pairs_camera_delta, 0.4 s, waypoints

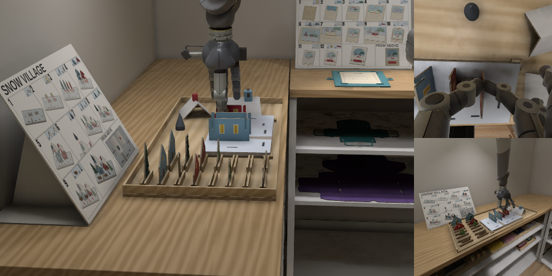R 40 -88 1766, 3 93 38, 12 -38 92, 0, tips 0 -10 175, 30 95 176, 0 9 177, -30 95 176. Base. Camera 531, -2 -95 -31

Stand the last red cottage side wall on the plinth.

position x=+2 y=+8 z=+2 grip=+1 thumb thumb_x=+0 thumb_y=+26 thumb_z=-15 index index_x=+0 index_y=+0 index_z=+0 middle middle_x=+0 middle_y=-41 middle_z=-28 ring ring_x=+0 ring_y=+0 ring_z=+0 | base forward=+0 left=+0 turn_left=+0.0
